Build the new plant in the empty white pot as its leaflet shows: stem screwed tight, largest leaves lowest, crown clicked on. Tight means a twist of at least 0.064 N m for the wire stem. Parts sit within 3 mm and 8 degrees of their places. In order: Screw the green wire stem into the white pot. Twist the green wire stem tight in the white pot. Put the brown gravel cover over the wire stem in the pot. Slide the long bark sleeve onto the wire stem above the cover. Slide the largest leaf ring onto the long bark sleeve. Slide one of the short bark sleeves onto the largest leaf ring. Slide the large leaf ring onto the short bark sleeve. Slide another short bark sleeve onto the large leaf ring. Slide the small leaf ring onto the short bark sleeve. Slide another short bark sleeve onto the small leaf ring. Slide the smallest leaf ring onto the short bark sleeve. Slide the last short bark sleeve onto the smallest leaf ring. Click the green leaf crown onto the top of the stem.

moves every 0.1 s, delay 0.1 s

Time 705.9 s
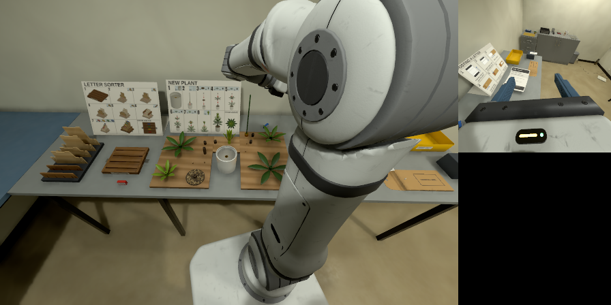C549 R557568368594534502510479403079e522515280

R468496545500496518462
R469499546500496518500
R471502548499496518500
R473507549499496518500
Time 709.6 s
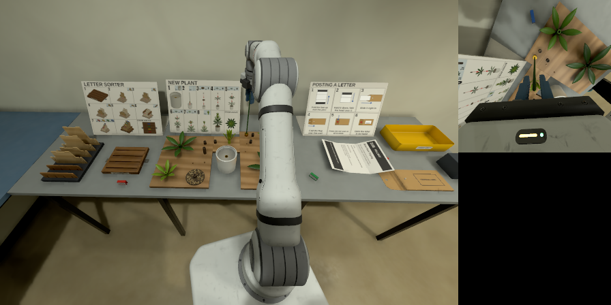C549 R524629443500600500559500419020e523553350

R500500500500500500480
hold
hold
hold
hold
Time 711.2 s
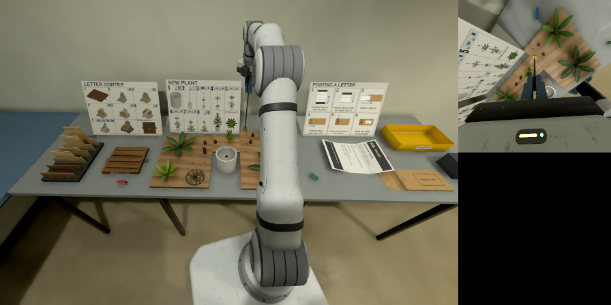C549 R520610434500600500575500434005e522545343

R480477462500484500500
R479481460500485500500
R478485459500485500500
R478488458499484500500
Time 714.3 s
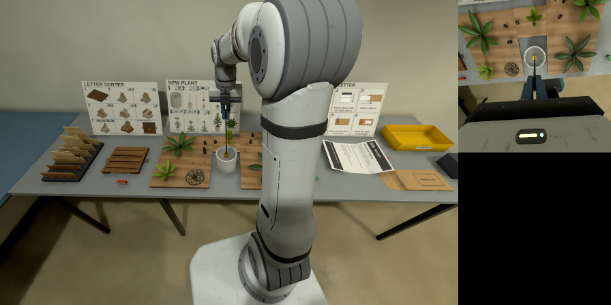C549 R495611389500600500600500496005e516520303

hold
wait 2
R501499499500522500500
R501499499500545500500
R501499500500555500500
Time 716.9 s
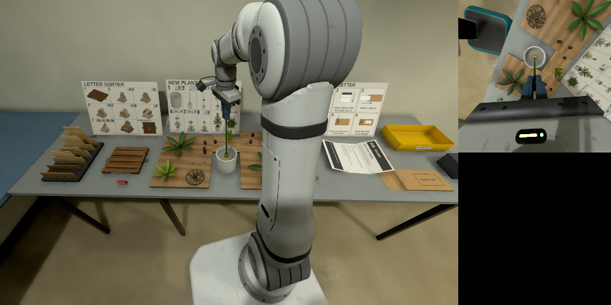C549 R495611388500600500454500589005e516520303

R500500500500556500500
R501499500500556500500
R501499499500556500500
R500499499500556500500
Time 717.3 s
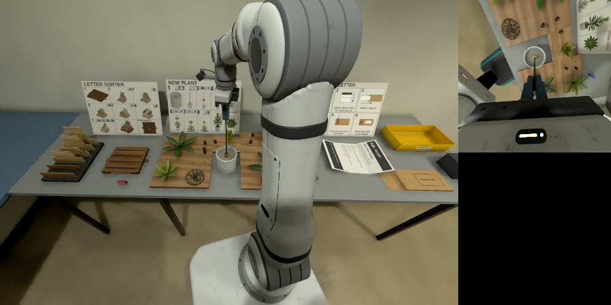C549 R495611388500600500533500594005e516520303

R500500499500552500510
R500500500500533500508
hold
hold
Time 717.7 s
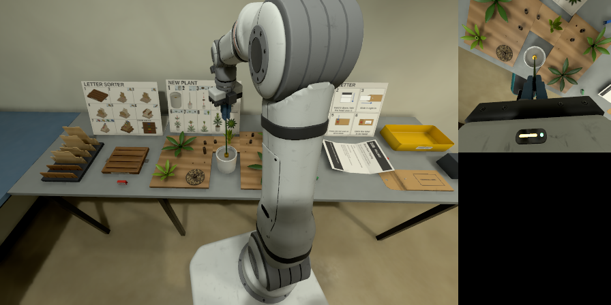C549 R495611388500600500586500552007e516520303

R500500500500500500500
hold
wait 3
R500499500500477500500
R500499500500454500500
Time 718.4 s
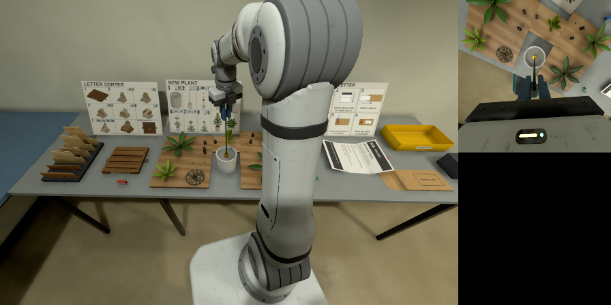C549 R495611388500600500585500553013e516520303

R500500500500445500500
R500500499500445500500
R500500499500445500500
R500500500500444500500
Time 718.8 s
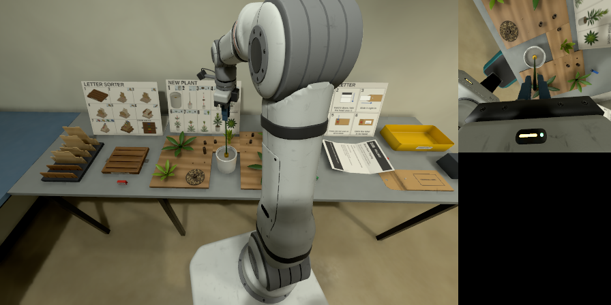C549 R495611388500600500521500598013e516520303

R501500500500444500500
R501500500500444500500
R500499500500444500500
R500499500500444500500
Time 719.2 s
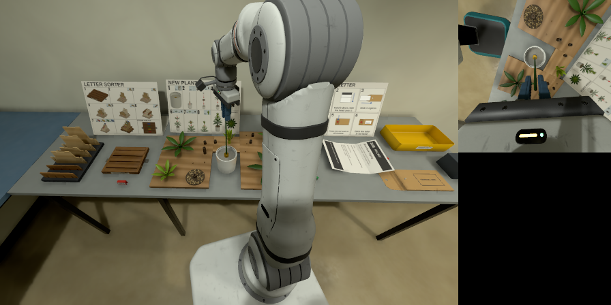C549 R495611388500600500443500582013e516520303

R500500500500445500500
R500500500500445500500
R500500500500444500500
R500500500500444500500
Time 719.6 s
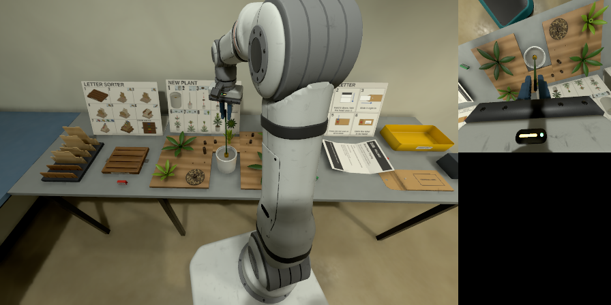C549 R495611388500600500401500515013e516520303

R500500500500444500500
R500500500500445500500
R500500500501445500500
R500500500501444500500
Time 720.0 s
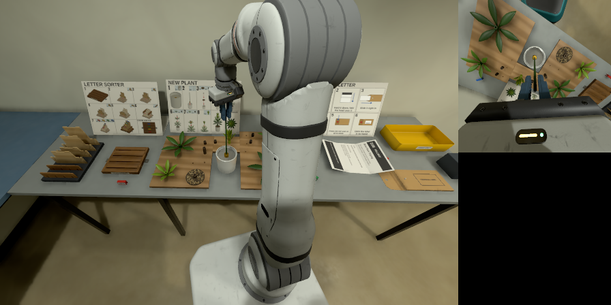C549 R495611389500600499421500438013e516520303

R500499499500444499500
R500499500500444499500
R500500500500444500500
R501500500500445500500
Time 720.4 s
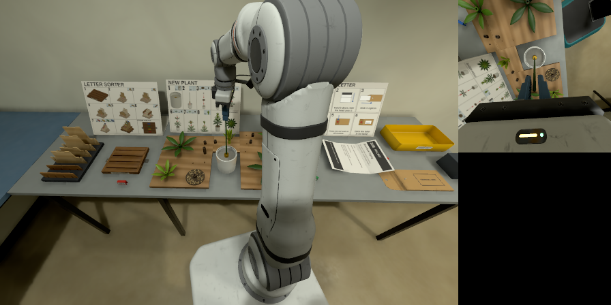C549 R495611388501600500492500400013e516520303

R500500500500445500500
R500500500500444500500
R500500500500444500500
R500500500500444500500
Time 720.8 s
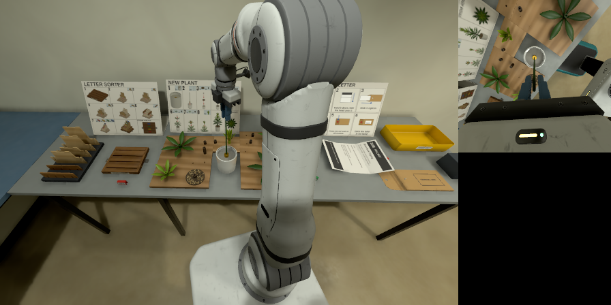C549 R495611388501600500567499426013e516520303

R500499500500444500500
R500499500500448500500
R500500500500467501500
hold
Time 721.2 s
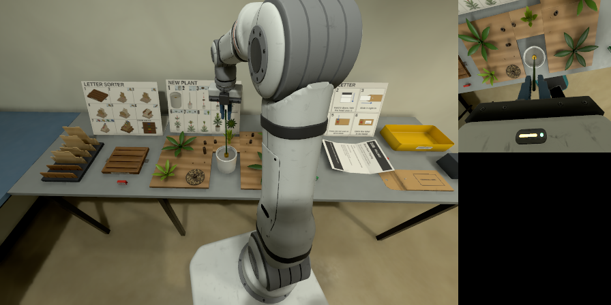C549 R495611389500600500600500492013e516520303

hold
R500499499501500500487
hold
hold
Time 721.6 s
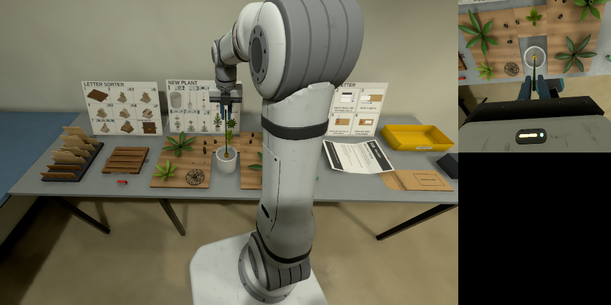C549 R495611388500600500600500497013e516520303

hold
hold
hold
R501500501500504500500
R501501501499523500500
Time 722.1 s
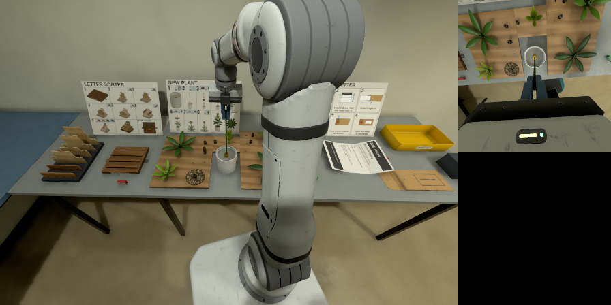C549 R495611388500600500600500497006e516520302

R501501500500543500500
R500501500500554500500
R500501500500556500500
R500501500500556500500
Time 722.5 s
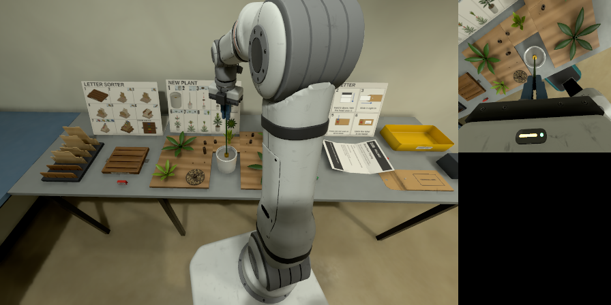C549 R495611388500600500585500447006e516520303

R501501500500556500500
R501501500500556500500
R501501500500555500500
R501501500500555500500
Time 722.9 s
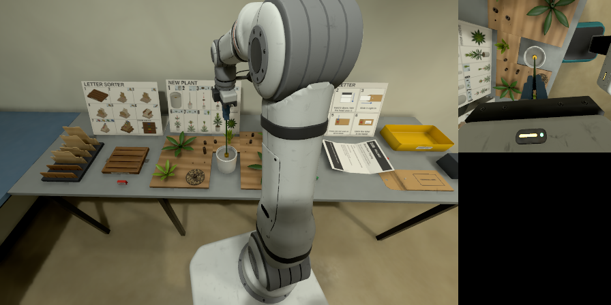C549 R495611388501600500519500402005e516520303

R501501500500556500500
R501501500500556500500
R500501500500556500500
R500501499500556500500
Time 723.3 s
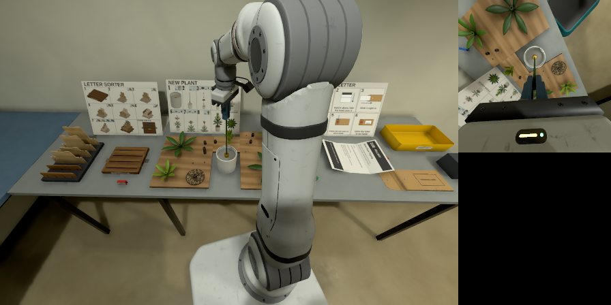C549 R495611389501600500442500419005e516520303

R501501499500556500500
R501501499500555500500
R501501499500555500500
R500501500500556500500
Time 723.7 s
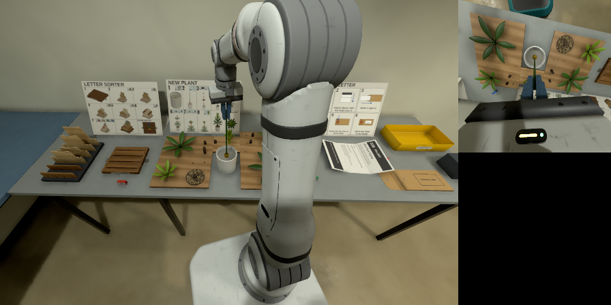C549 R495611389500600500401500487005e516520303

R500501499500556500500
R500501499500556500500
R500501499500556500500
R500501499500556500500
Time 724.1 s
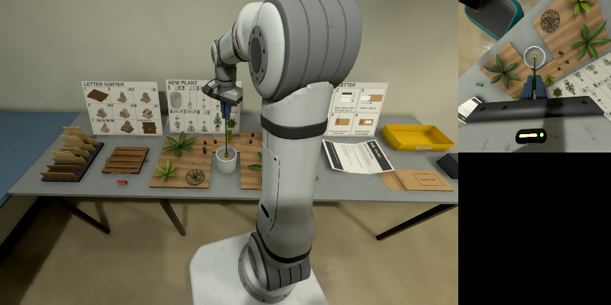C549 R495611388500600499423500563005e516520303

R500501499500555500500
R500501499500555500500
R500501500500556500500
R500501500500556500500
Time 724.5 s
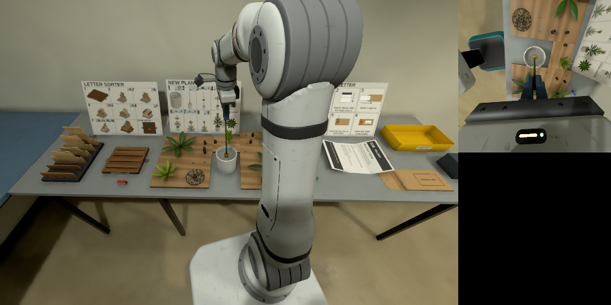C549 R495611388500600500493500600005e516520303

R500501499500556500500
R500501500500556500500
R500500500499552500510
R500500500499533500508
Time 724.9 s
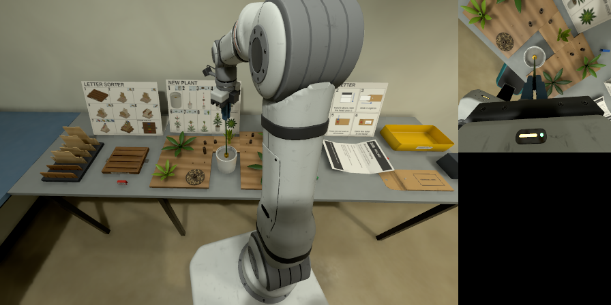C549 R495611388500600500568500573005e516520303

R500500500500512500500
R500500500500502500500
hold
hold
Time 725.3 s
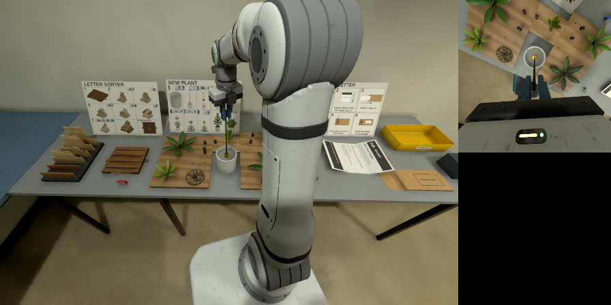C549 R495612388500600500587500550013e516520303

hold
hold
R500500500500477500500
R500500500500454500500
R500500500500445500500
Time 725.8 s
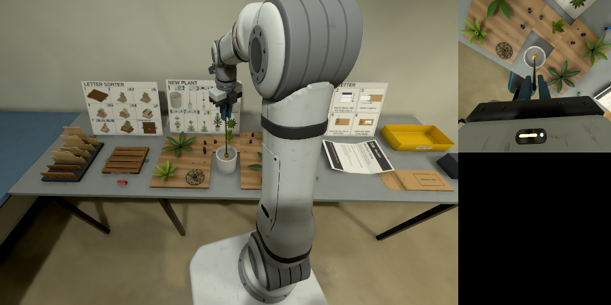C549 R495612388500600500573500568013e516520303

R500500500500445500500
R500500500500444500500
R500500500500444500500
R500500500500444500500
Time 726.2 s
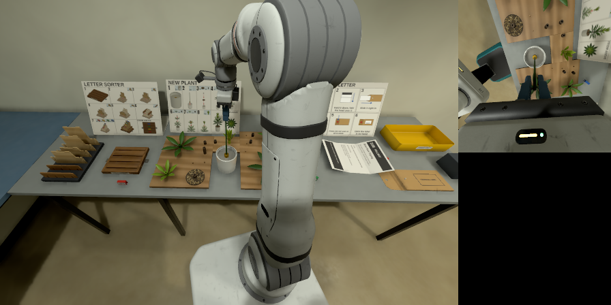C549 R495612389500600499501501600013e516521303

R500500500500445500500
R500499500500445500500
R500499500500444500500
R500500500500444500500
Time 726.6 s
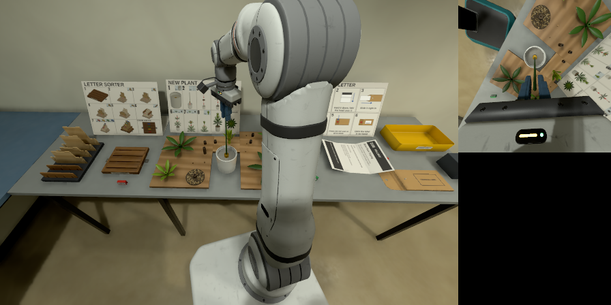C549 R495612389500600499428501569013e516521303

R500500500500444500500
R500500500500444500500
R500500499500445500500
R500500499500445500500
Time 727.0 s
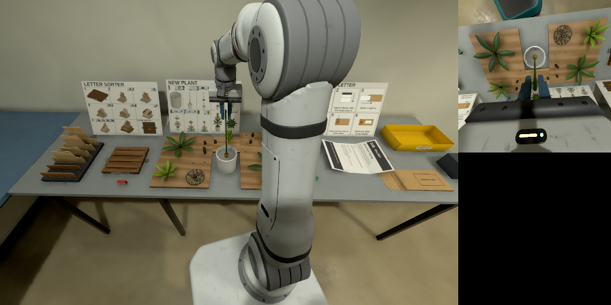C549 R495612389500600500400500495013e516521303

R500500500500444500500
R500500500500444500500
R500500500500445500500
R500499500500445500500
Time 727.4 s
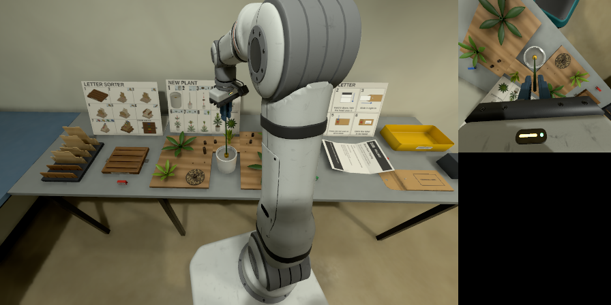C549 R495612388500600500435500424013e516520303

R500499500500444500500
R500500500500444500500
R500500500501444500500
R500500500501444500500
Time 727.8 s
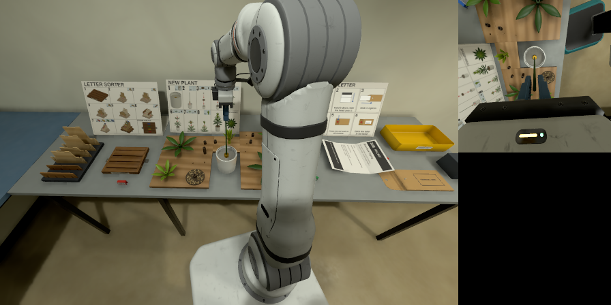C549 R495612389500600500511500401013e516520303

R500500500500444500500
R500500500500445500500
R500500500500445500500
R500499500500444500500
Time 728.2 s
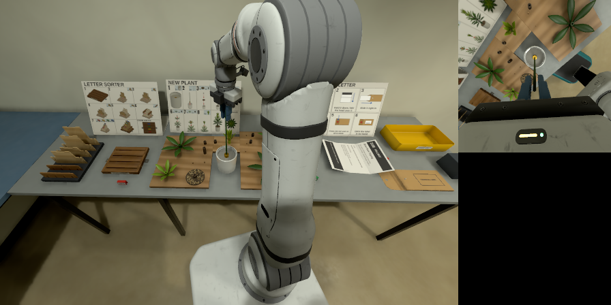C549 R495612389500600500580500440013e516520303

R500500500500448500500
R500500500500467500500
hold
hold
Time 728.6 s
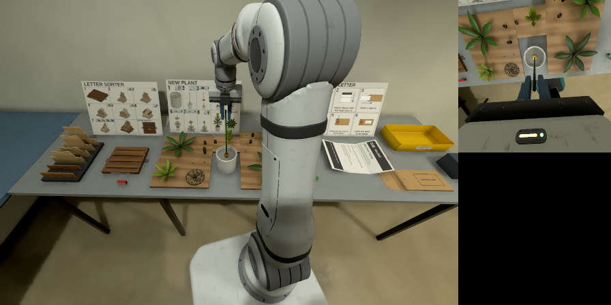C549 R495612389500600500600500496013e516520303

R500500500500500500487
hold
hold
hold
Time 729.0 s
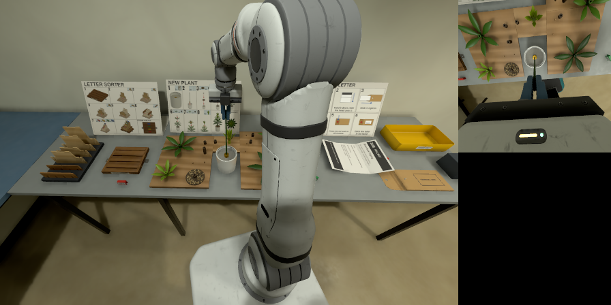C549 R495612389500600500600500496006e516520303

R500500500500504500500
R500500500500523500500
R500500500500543500500
R501500500500553500500
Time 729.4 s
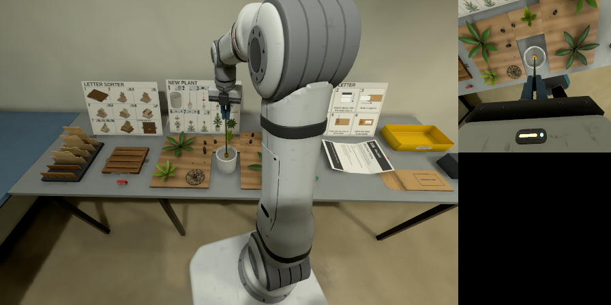C549 R495612389500600500597500474006e516521303

R501500500500555500500
R500500500500556500500
R500500500500556500500
R500500500500556500500
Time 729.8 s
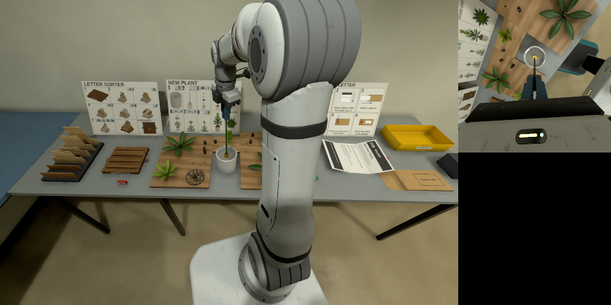C549 R495612389500600500548500412006e516520303

R501500500500556500500
R500500500500556500500
R500500500500555500500
R500500500500555500500
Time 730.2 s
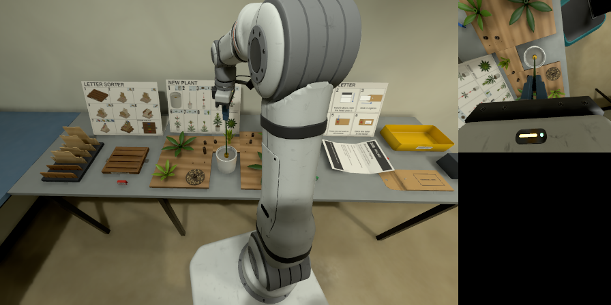C549 R495612389500600500469500405006e516520303

R501500500500556500500
R501500500500556500500
R500500500500556500500
R500500500500556500500
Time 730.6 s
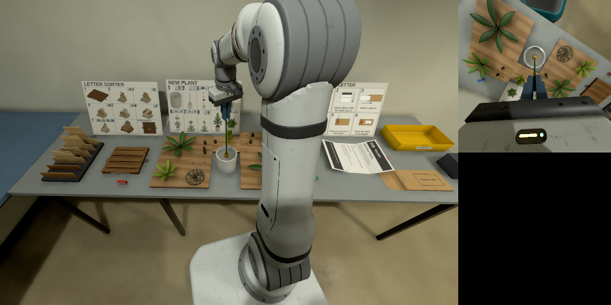C549 R495612389500600500409500458006e516521303

R500500500500556500500
R500500500500555500500
R500500500500555500500
R500500500500556500500
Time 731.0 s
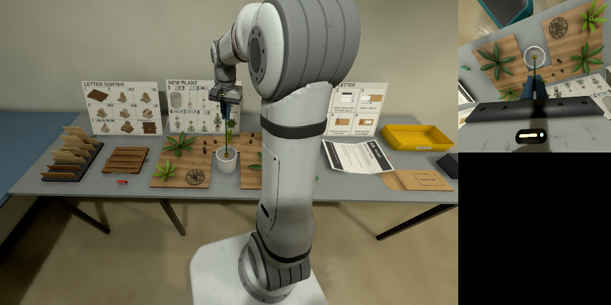C549 R495612389500600500407501537006e516521303

R500500500500556500500
R500500500500556500500
R500500500500556500500
R500500500500556501500
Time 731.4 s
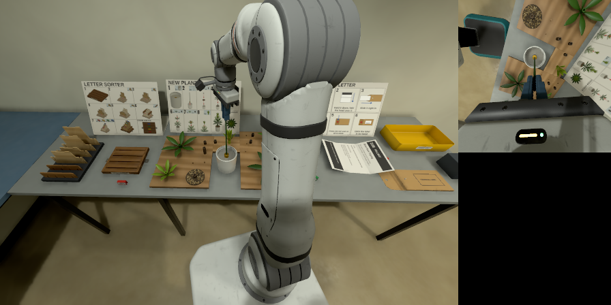C549 R495612389500600500464501593006e516521303

R500500500500555501500
R500500500500555500500
R500500500500556500500
R501500500500556500500
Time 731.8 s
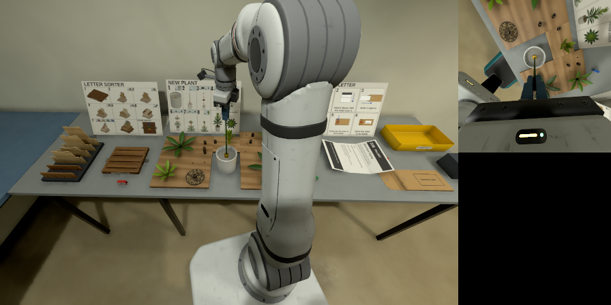C549 R495612389500600500543500590006e516521303

R500500500500552500510
R500500500500533500507
hold
R500500500500502500500
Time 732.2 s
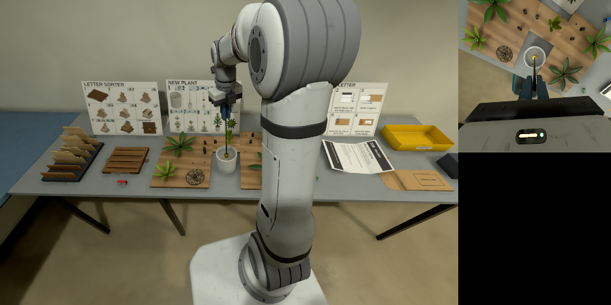C549 R495612389500600500586500550012e516521303

hold
hold
R500499499500479500500
R501499499500458500500
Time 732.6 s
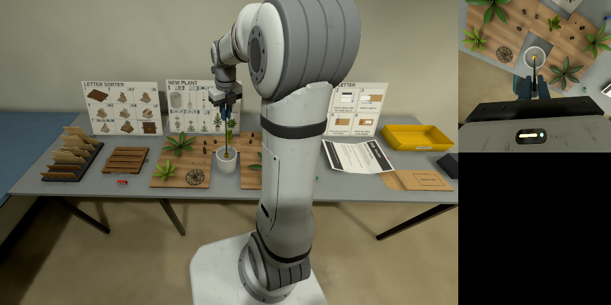C549 R495612389500600500585500552013e516521303

R501500499500449500500
R501500500500449500500
R500500500500449500500
R500500500500449500500
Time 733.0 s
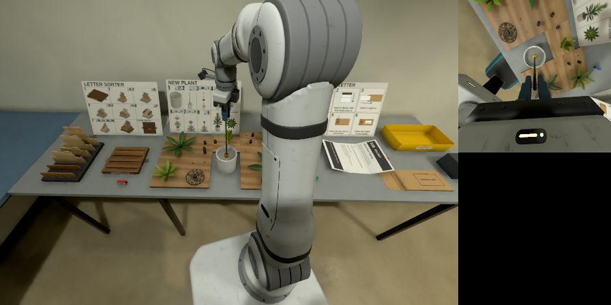C549 R495612388500600500528500596013e516520303

R500500499500449500500
R500500500500449500500
R500500500500449500500
R500500500500449500500
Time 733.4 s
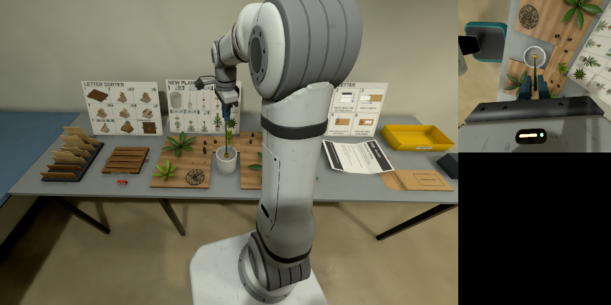C549 R495612388500600500455500589013e516520303

R500500500500449500500
R500499500500449500500
R500499500500449500500
R500500500500453500500
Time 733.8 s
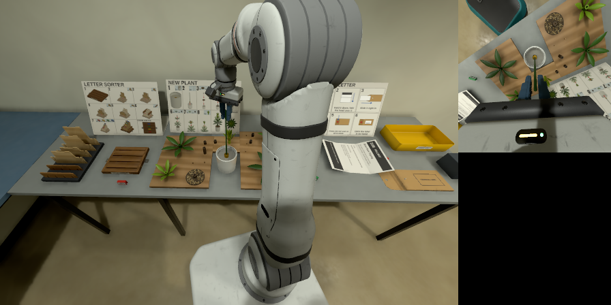C549 R495612388500600500406500535013e516520303

R500500500500470500500
hold
R500500500500498500500
R500500499500500500488
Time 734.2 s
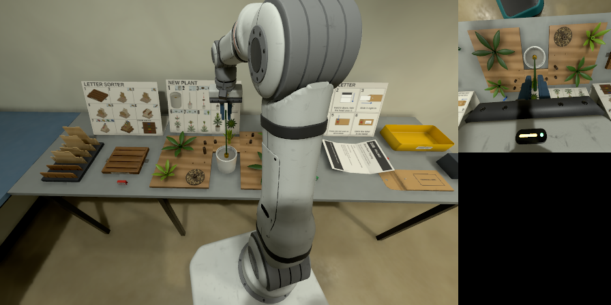C549 R495612388500600500400500499013e516520303

hold
hold
hold
hold
hold
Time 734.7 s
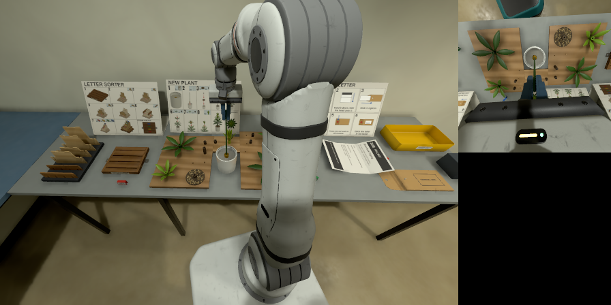C549 R495612388500600500400500499006e516520303

R501500500500503500500
R501500500500519500500
R501500500500536500500
R501500500500544500500
R501500500500545500500
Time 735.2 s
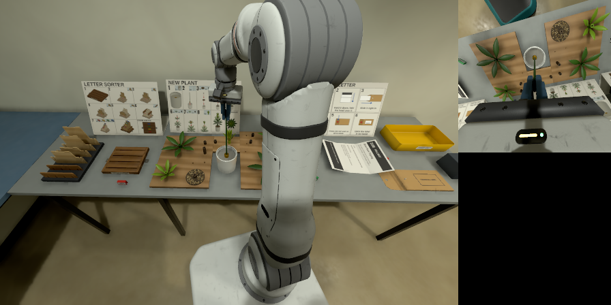C549 R495612388500600500403500526006e516520303

R501500500500546500500
R500500500500546500500
R500500500500546500500
R501500500500546500500
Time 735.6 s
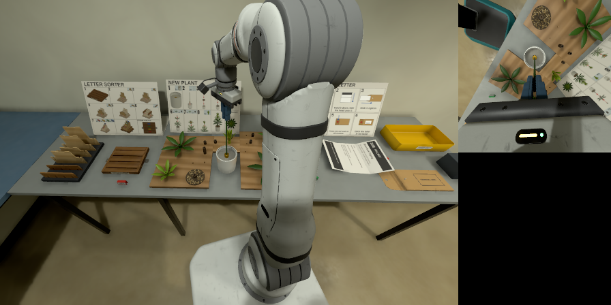C549 R495612388500600500440500580006e516520303

R501500500500546500500
R501500500500543500528
R500500500500527500500
R500500500500510500500
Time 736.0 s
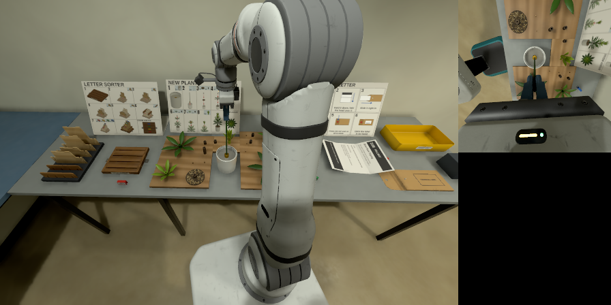C549 R495612388500600500502500600006e516520303

hold
hold
hold
hold
